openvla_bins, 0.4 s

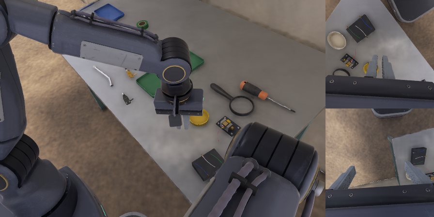R 143 191 411, 16 60 78, -48 -65 60, 110. L 53 42 622, 15 60 78, -98 -4 22, 10. Camera 681, -16 -60 -78

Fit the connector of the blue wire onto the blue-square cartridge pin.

128 128 128 128 128 128 255 148 160 126 119 93 83 23
